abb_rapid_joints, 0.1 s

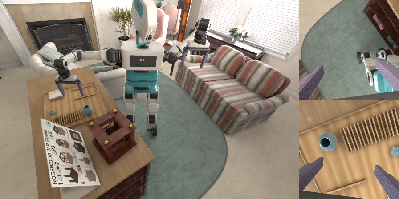R joints 112 111 -98 113 88 -104 6, 259 -542 992, 0 1 -100, -6 -100 -1, 128. L joints 8 136 24 104 -36 102 -152, 298 324 1266, 0 0 -100, 0 -100 0, 128. Torso joints 391. Base. Camera 1126 -64 1716, -74 10 -67, 9 99 6
T_ROB_R: MoveAbsJ [111.7,110.8,-98.4,113.3,88.0,-103.8,6.2], vmax, fine, tool0;
T_ROB_R: g_MoveTo 128.0;
T_ROB_L: MoveAbsJ [7.8,136.3,24.0,104.5,-35.6,102.1,-152.1], vmax, fine, tool0;
T_ROB_L: g_MoveTo 128.0;
Set_torso [391.3];
Set_base [0.0,0.0,0.0];

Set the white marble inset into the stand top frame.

T_ROB_R: MoveAbsJ [105.6,115.9,-95.1,109.3,86.4,-100.8,-7.8], vmax, fine, tool0;
T_ROB_L: MoveAbsJ [7.8,136.3,24.0,104.5,-35.7,102.1,-152.1], vmax, fine, tool0;
